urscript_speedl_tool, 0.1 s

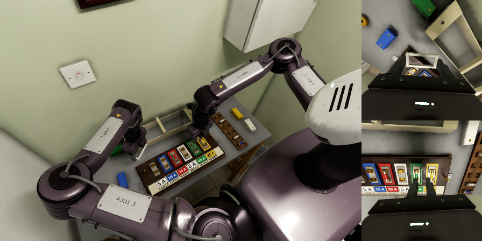R 92 770 437, -1 100 0, 81 0 58, 20. L -175 773 373, 0 100 0, 36 0 93, 81. Base. Camera 1734, 1 82 57, 100 -2 0

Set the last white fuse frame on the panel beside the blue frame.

speedl(in_tool([0.033, 0.154, -0.001, 0.00, 0.01, -0.64]), a=5) # right
rq_move(209) # right
speedl(in_tool([-0.190, 0.098, 0.016, 0.03, 0.03, -0.61]), a=5) # left
rq_move(78) # left
set_base([0.000, 0.000, 0.00])
